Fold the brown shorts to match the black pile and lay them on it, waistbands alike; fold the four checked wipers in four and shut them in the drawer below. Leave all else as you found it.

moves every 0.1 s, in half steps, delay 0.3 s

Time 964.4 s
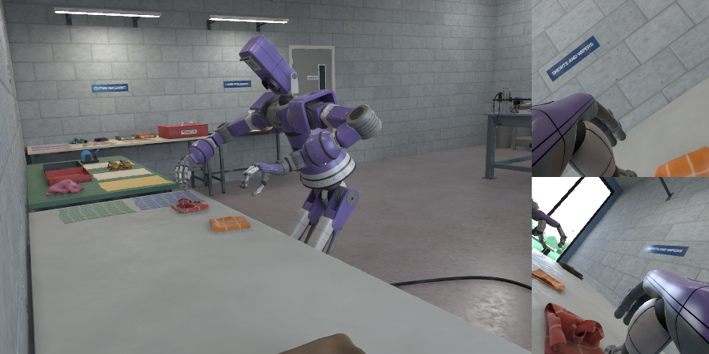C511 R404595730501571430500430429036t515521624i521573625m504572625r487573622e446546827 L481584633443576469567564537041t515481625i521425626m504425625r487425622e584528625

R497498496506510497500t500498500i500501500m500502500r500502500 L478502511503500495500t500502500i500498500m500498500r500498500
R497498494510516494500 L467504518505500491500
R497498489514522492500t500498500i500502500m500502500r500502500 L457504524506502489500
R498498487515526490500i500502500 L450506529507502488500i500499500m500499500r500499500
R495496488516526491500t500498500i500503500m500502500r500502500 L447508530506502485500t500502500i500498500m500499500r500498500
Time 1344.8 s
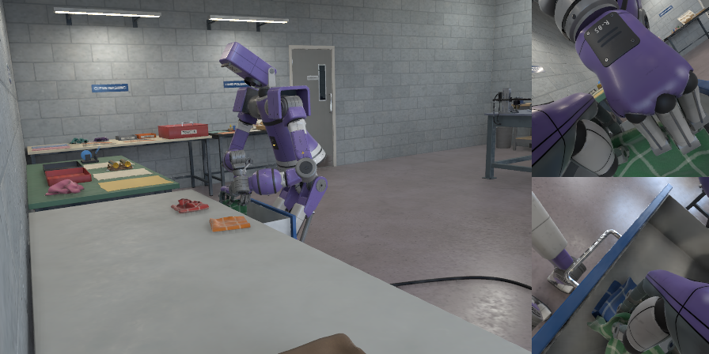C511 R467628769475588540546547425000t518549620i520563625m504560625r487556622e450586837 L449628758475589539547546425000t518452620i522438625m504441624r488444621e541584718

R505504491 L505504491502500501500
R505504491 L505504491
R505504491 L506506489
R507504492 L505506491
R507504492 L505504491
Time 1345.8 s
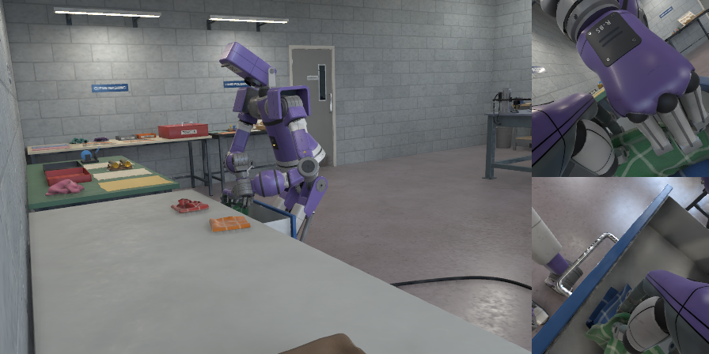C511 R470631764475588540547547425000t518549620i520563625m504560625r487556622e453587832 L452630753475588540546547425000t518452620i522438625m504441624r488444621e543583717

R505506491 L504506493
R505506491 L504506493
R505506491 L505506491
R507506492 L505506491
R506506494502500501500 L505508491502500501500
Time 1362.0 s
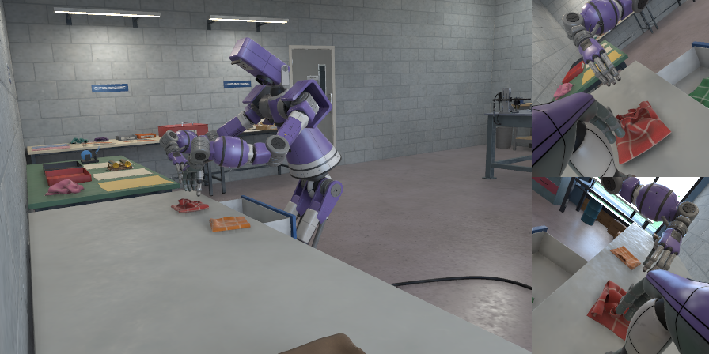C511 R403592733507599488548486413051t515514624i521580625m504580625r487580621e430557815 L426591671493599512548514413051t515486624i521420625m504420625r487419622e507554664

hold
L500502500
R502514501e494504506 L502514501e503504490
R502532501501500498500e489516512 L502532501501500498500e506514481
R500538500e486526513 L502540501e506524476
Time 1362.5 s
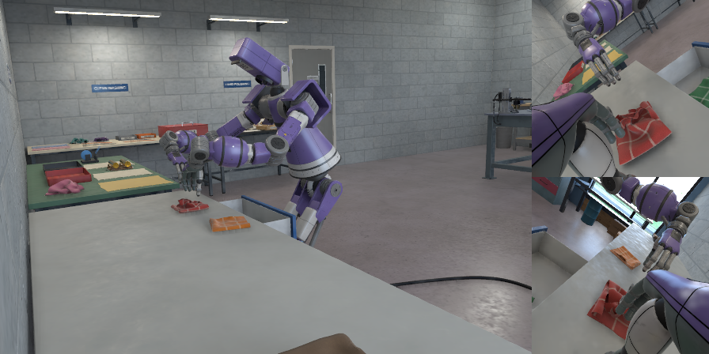C511 R403592734507599488548486413051t515514624i521580625m504580625r487580621e430557815 L426591672493599512548514413051t515486624i521420625m504420625r487419622e506554665

R500530500e486526513 L498530499e508522477
R498512499499500502500e489510512 L498512499499500502500e506508481
R498502499e492498507 L498500499e504496489
R498496499 Le502492496
hold
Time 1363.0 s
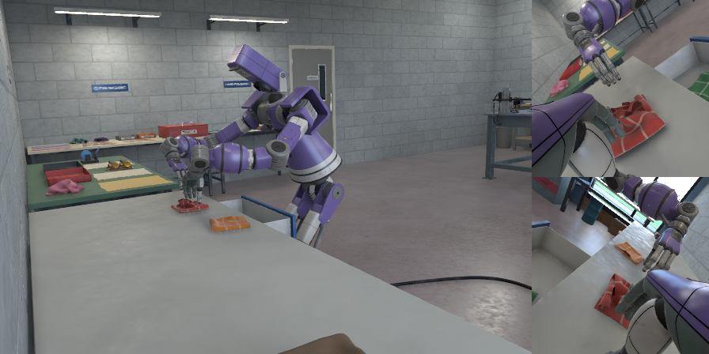C511 R403600734507599488548486413051t515514624i521580625m504580625r487580621e427562818 L426599672494599512548513413051t515486624i521420625m504420625r487419622e508558659

hold
hold
L496496507498500499500i500499500
L490494515496500498500t500501500m500499500r500499500
L482492524495500497500
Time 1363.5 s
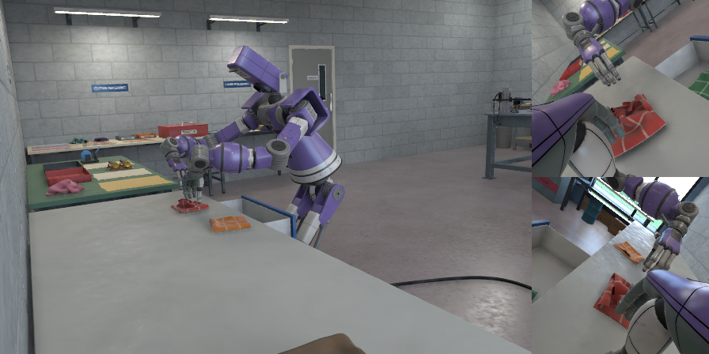C511 R403599734507599488548486413051t515514624i521580625m504580625r487580621e427561818 L426598672493599512548513413051t515486624i521420625m504420625r487419622e508557659

L478490531493500496500t500501500i500499500r500499500
L475490534493500496500t500501500
L474492536493500496500t500501500i500499500m501499500r500499500
L474496536491500495500
L473496537490500497500t500501500i500499500m500499500r500499500
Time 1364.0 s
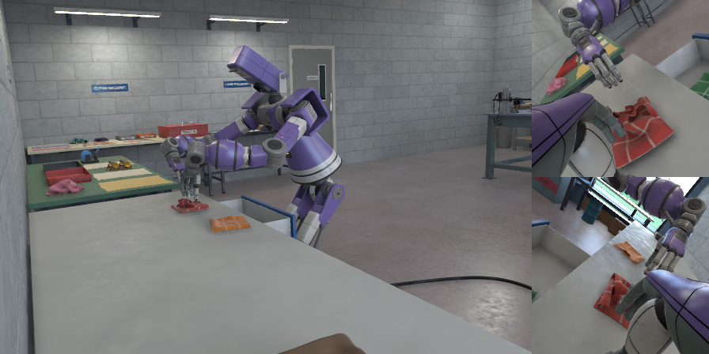C511 R403599734507599488548486413051t515514624i521580625m504580625r487580621e427561818 L421596679496600507548508412053t515487624i521419625m503419625r487418622e503556661

L473496537491500495500
L474498536491500495500t500501500i500499500m500499500r500499500
L474498536491500495500
L474500536491500495500
L471504541491500495500
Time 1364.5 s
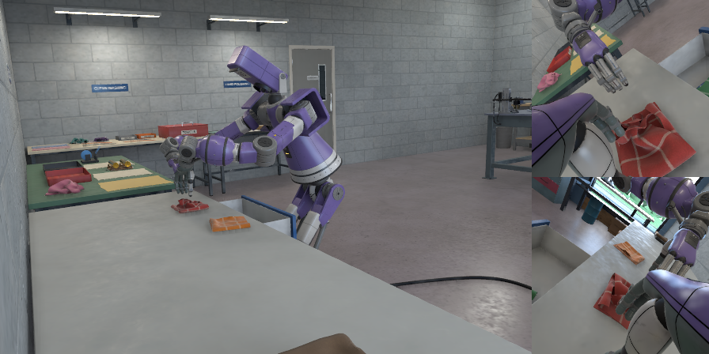C511 R403599734507599488548486413051t515514624i521580625m504580625r487580621e427561818 L414595688501600498548498412055t515488624i521418625m504418625r487417622e494553666

L470510543491500495500
L471514541489500496500
L474520536489500496500
L482524524493500496500
L490526515495500497500
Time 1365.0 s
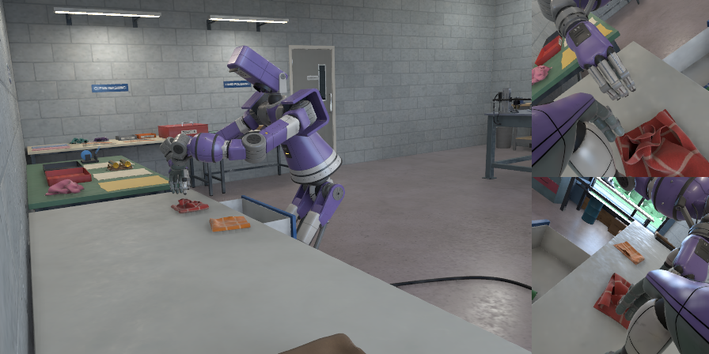C511 R403599734507599488548486413051t515514624i521580625m504580625r487580621e427561818 L406597699506599489548488413056t515489624i521418625m504417625r487417622e484551674

L496532507
L499538502
L499534502
L499526502
L500514500
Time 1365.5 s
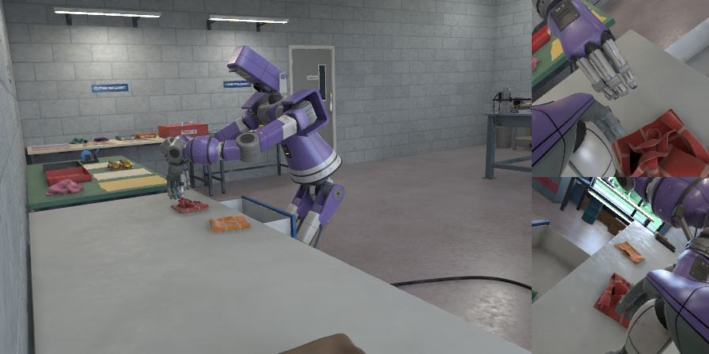C511 R403599734507599488548486413051t515514624i521580625m504580625r487580621e427561818 L404605702508599485547483414056t515489624i521418625m504417625r487417622e481552680

hold
L500500500
hold
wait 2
Lt500495500i500505500m500505500r500505500
hold
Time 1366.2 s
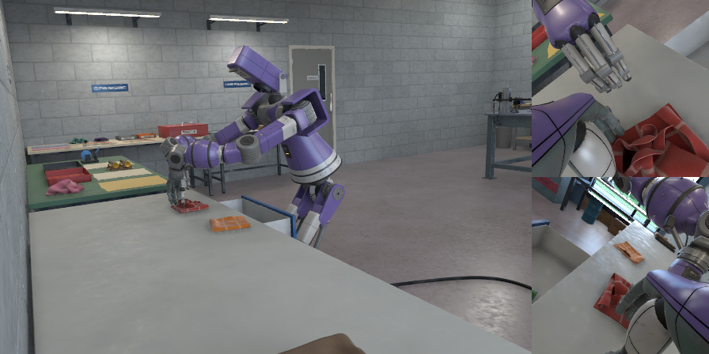C511 R403599734507599488548486413051t515514624i521580625m504580625r487580621e427561818 L403608703508599485547483413056t515489624i521418625m504417625r487417622e481553681

Lt500495500i500505500m500505500r500505500
Lt500499500i499500500m500501500r500505500
Lt501491499i499505500m500502500r500505500
Lt500499500i500502500m500502500r500501500
Lt500494500i500503500m500503500r500503500
Lt500502500i500499500m500501500r500499500
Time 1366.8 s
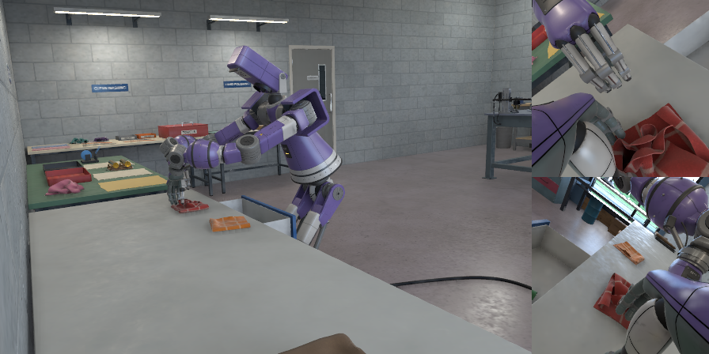C511 R403599734507599488548486413051t515514624i521580625m504580625r487580621e427561818 L403608703508599485547483413044t515482624i521424625m504423625r487425622e481553681

Lt500496500i500504500m500505500r500506500
hold
Li500504500m500505500
Lt500497500i500504500m500504500
Lt500492498i500504499m500502499r500503500
Lt502478494i500512497m500506498r500504500
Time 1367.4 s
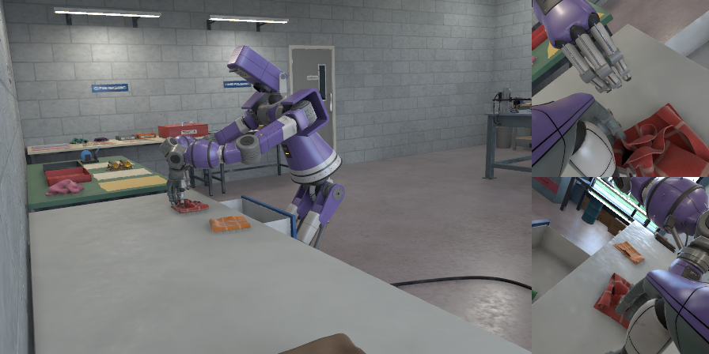C511 R403599734507599488548486413051t515514624i521580625m504580625r487580621e427561818 L403608703508599485547483414032t515477624i521429625m504429625r487431622e481553681

Lt503471490i500516495m500508497
Lt502481493i500511497m500507498r500503500
Lt501485494i499510497m500507499r500504500
Lt502484493i499512496m500506499r500504500
Lt502483492i499514496m500506499r500504500
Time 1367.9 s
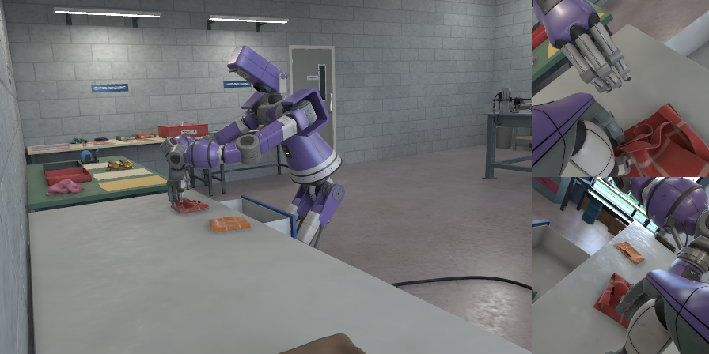C511 R403599734507599488548486413051t515514624i521580625m504580625r487580621e427561818 L403608703508599485547483414001t517456619i521441623m504438623r487435622e481553681

Lt502482491i500516495m500506499r500504500
Lt502481491i500517494m500505499r500504500
Lt503480490i499518494m500505499r500504500
Lt502479489i499518493m500506498
Li499519493r500503500
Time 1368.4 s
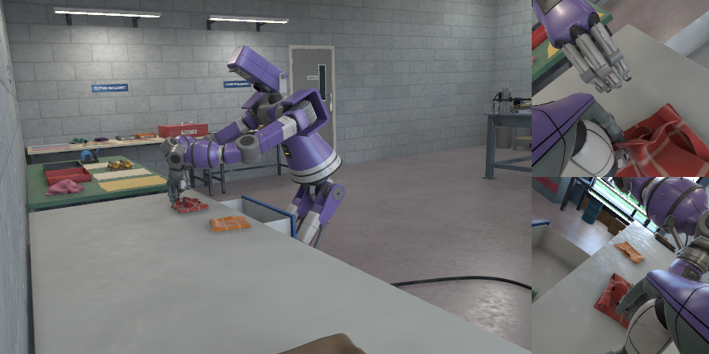C511 R403599734507599488548486413051t515514624i521580625m504580625r487580621e427561818 L403608703508599485547483413000t517455620i521441624m504445623r487442622e481553681

Lt503477488i499520492m501506497
Lm501506498
Lr500501500
Li500521492r500502500
Lt503476487m500506497
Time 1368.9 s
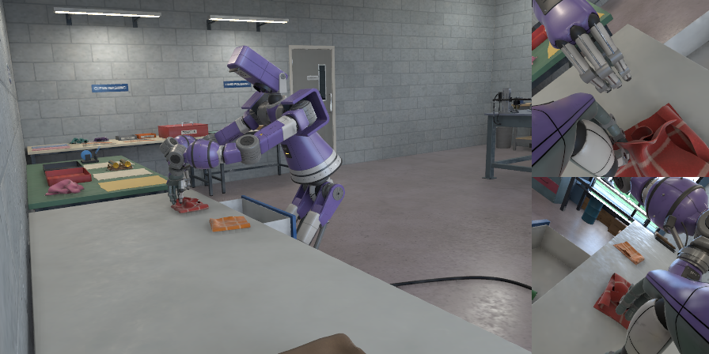C511 R403599734507599488548486413051t515514624i521580625m504580625r487580621e427561818 L403608703508599485547483413000t516455621i520441625m504446623r487446622e481553681

Li502521491
Li504522491m501507497
hold
hold
L499498497t503475487
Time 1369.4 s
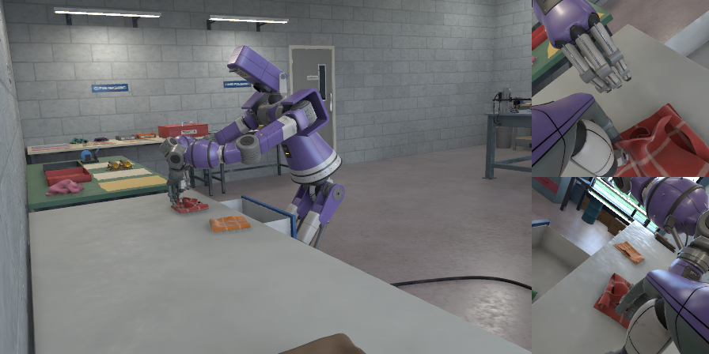C511 R403599734507599488548486413051t515514624i521580625m504580625r487580621e427561818 L403608703508599485547483413000t516455621i516441625m503447623r487448622e481553681

L499494497r500501500
L498488495
L498486495502500501500
L498484492
L499484490502500501500
L499482490
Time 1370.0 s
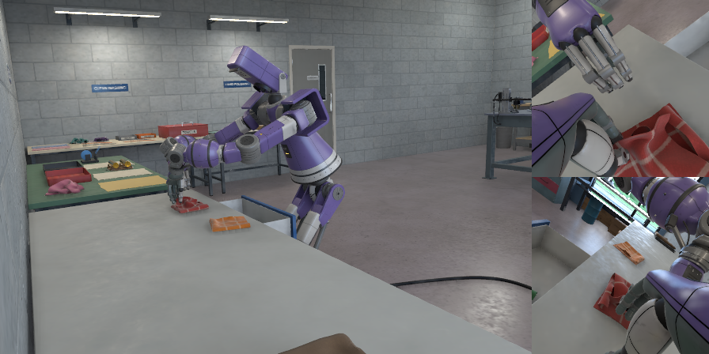C511 R403599734507599488548486413051t515514624i521580625m504580625r487580621e427561818 L403607702508599485547483413000t516455621i518441626m504447624r487449622e481552680

L499482490503500499500
L499482490504500500500
L501482489504500502500
L502484488504500502500
L502484488504500502500
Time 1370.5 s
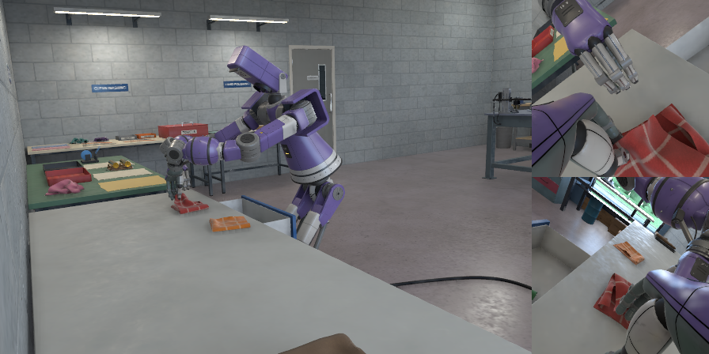C511 R403599734507599488548486413051t515514624i521580625m504580625r487580621e427561818 L403602699507599487547485413000t516455621i518441626m504447624r487449622e481550679

L502484488504500502500
L502484488504500502500
L502484488504500502500
L503484486504500502500
L504484484505500503500
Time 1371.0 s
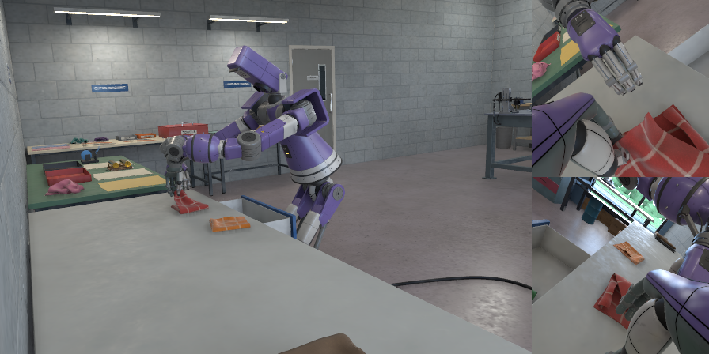C511 R403599734507599488548486413051t515514624i521580625m504580625r487580621e427561818 L403597696505599491548489413000t516454621i518441626m504447624r487449622e482549676

L503486486
L503486486504500502500
L504486484504500502500
L505490487504500502500
L502492492
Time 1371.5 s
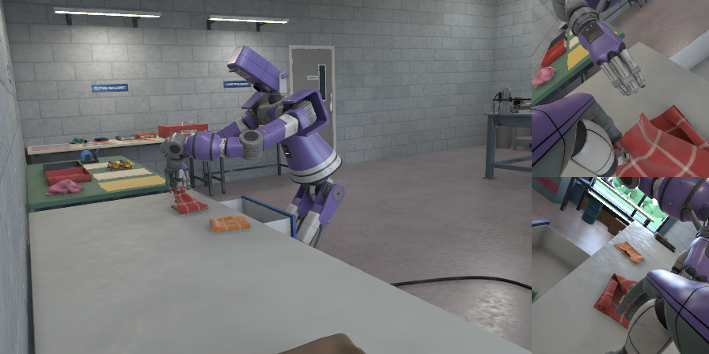C511 R403599734507599488548486413051t515514624i521580625m504580625r487580621e427561818 L404593692503600494548494412000t516454621i518441626m504447624r487449622e484548673

L501496494
hold
hold
hold
hold
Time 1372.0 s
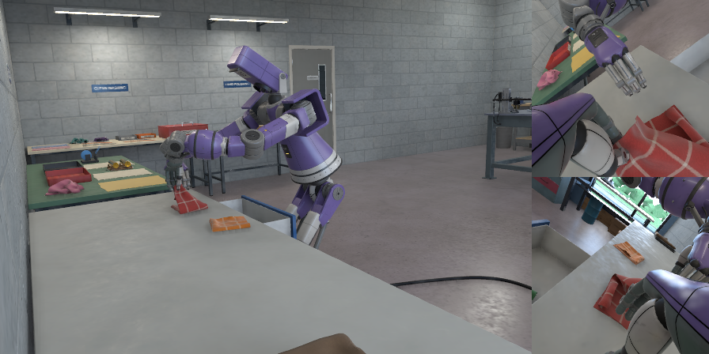C511 R403599734507599488548486413051t515514624i521580625m504580625r487580621e427561818 L405591690502600496548496412000t516454621i518441626m504447624r487449622e485548672

hold
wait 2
R498502499496502500500
R495502497490506497500
R491504495487508495500
R489506494482510495500
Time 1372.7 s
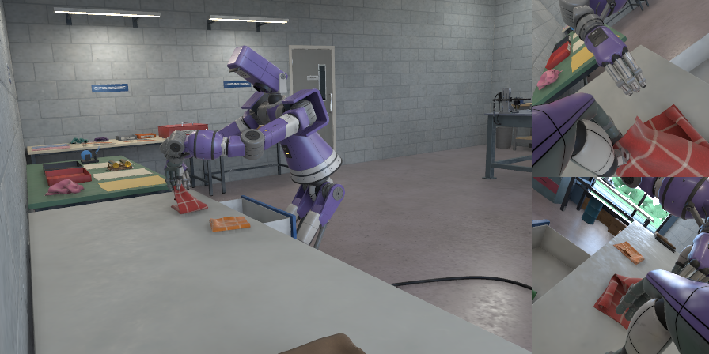C511 R403599733507599488548486413051t515514624i521580625m504580625r487580621e427561819 L405591690502600496548496412000t516454621i518441626m504447624r487449622e485548672

R488508493481512494500
R486508492479514493500
R486508492479514493500
R486508492479514493500
R487508491479514493500
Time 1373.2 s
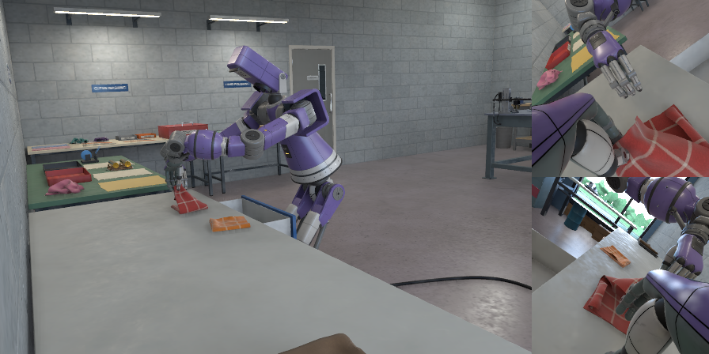C511 R400600731510596472538470413051t515514624i521580625m504580625r487580621e430566821 L405591690502600496548496412000t516454621i518441626m504447624r487449622e485548672

R487508491479514493500
R486508492479514493500
R489508492479514493500
R489510492481514494500
R490508492482512495500
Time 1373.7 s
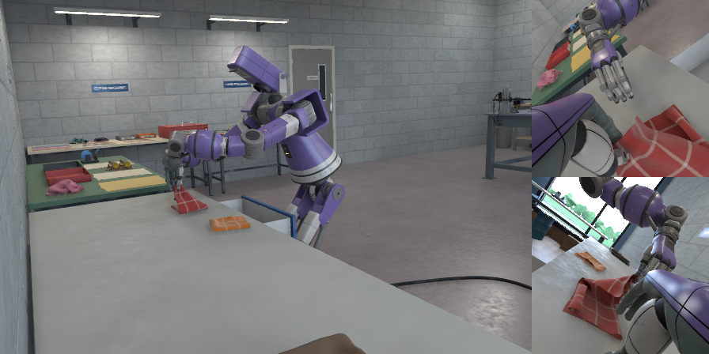C511 R396602728511587452524451416051t515514624i521580625m504580625r487580621e435572821 L405591690502600496548496412000t516454621i518441626m504447624r487449622e485548672

R492506493486508497500
R493504496490506497500
R496502498494504499500
hold
R500500500500500500500
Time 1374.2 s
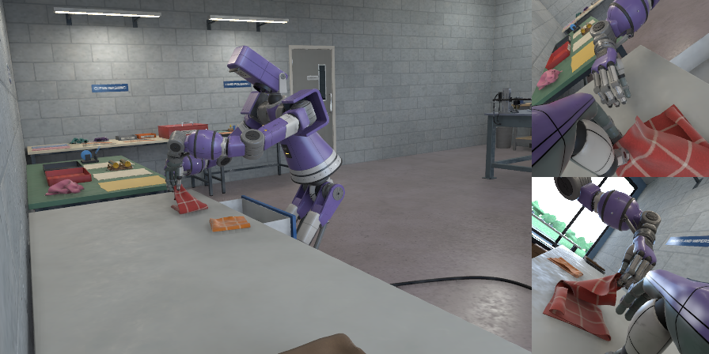C511 R394603726510578438513437424051t515514624i521580625m504580625r487580621e439577820 L405591690502600496548496412000t516454621i518441626m504447624r487449622e485548672

hold
R500500500501500498500t500498500i500501500m500501500r500502500
R501498498501502494500
R498496499501504489500t500498500i500503500m500502500r500503500
R496494498503506481500t500498500m500503500
R495492497504506477500t500498500i500502500r500502500
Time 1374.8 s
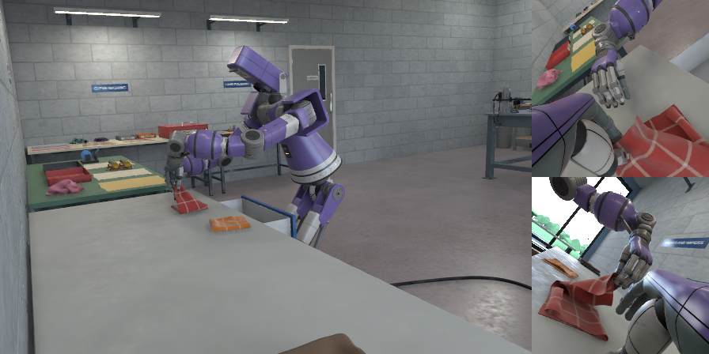C511 R393604726510576436511436424053t515513624i521580625m504581625r487581621e439577820 L405591690502600496548496412000t516454621i518441626m504447624r487449622e485548672

R493490496504506472500t500496500i500503500m500504500r500503500
R493492496505508471500t500498500m500502500
R495492497505508471500t500495500i500505500m500504500r500505500
R495492497505508471500t500498500i500502500m500502500r500502500 L502500501502500501500
R495492497503508470500t500495500i500505500m500505500r500505500
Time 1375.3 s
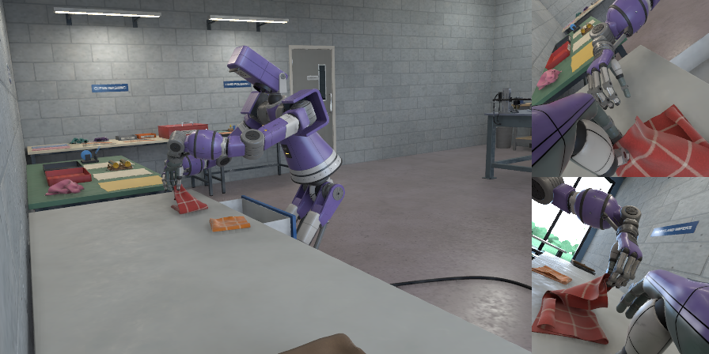C511 R393601725522575438494437422061t515509624i521584625m504585625r487585621e437575818 L405591690502600496548496412000t516454621i518441626m504447624r487449622e485548672

R496494495504510468500t500498500i500502500m500502500r500502500 L500500500
R496498495506508469500t500494500i500505500m500505500r500505500
R493498496505508471500t500497500i500502500m500502500r500502500
R494498494505508471500t500494500i500505500m500505500r500505500
R497500494505508471500t500497500i500503500m500503500r500503500
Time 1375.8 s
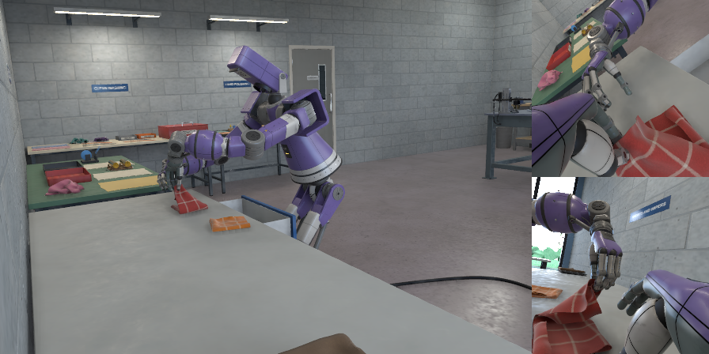C511 R392600724538569438470446421070t515504624i521590625m504590625r487590621e435573817 L405591690501600497548497412000t516454621i518441626m504447624r487449622e485548672

R497500494505508471500t501495500i500505500m500505500r501505500
R496502495505508471500t501498500
R495502493505510471500t500496500i500504500m500504500r500504500
R496502491505510471500
R498502492505508471500t500496500i500503500m501504500r500504500
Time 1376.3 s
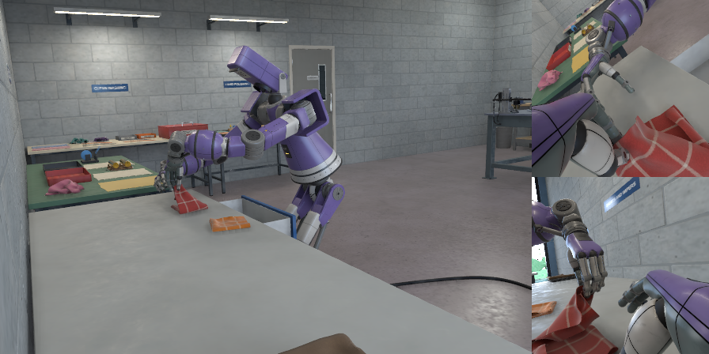C511 R391599722552559438451461422085t515497624i521597625m504596625r488597622e434572815 L405591690501600497548497412000t516454621i518441626m504447624r487449622e485548672

R499502490505508471500
R497502489505508471500t500497500i500503500m500504500r500504500
R497502489505508471500t500498499m500503500
R500504488504508472500t500498499i499502499m500503500r500503500
R501504489503508474500t500498500i499503499m500503500r500502500
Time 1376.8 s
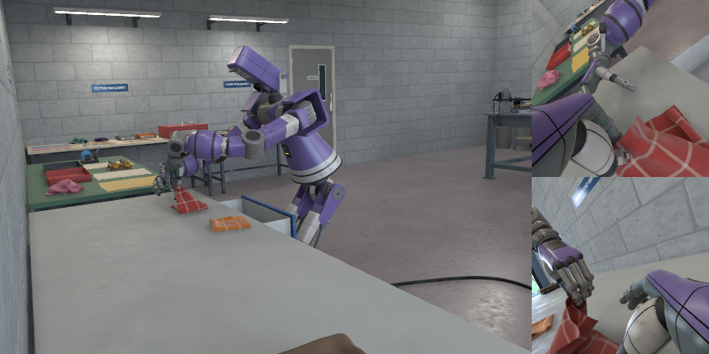C511 R391599720562545436436481425095t515492624i522602625m504602625r488602622e433571813 L405591690501600497548497412000t516454621i518441626m504447624r487449622e485548672

R499502493502506480500r500502500
R498500495503504486500
R500500496502502492500
hold
hold
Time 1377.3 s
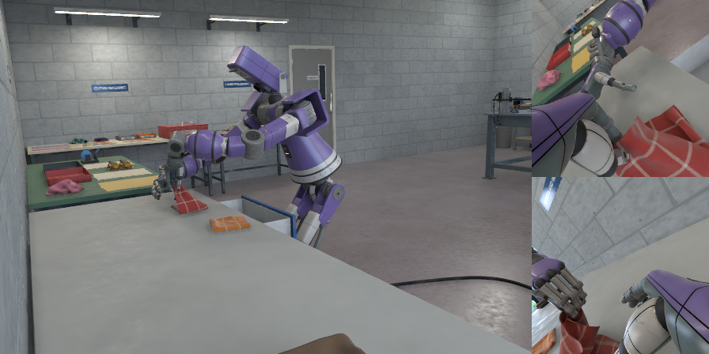C511 R391599717567532433429498429096t515488623i521605624m504606625r487607622e433571811 L405591690501600497548497412000t516454621i518441626m504447624r487449622e485548672

hold
R502502496
R508502490e506508494
R511504483
R515504481
R516504479
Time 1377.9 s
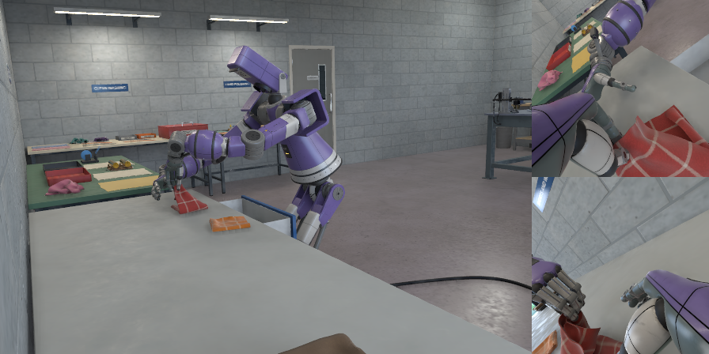C511 R391599716567531432429501430096t515488623i521606624m504606625r487607622e433572810 L405591690501600497548497412000t516454621i518441626m504447624r487449622e485548672

R517504477
R518504476
R518504476499500502500
R518504476
R520504477
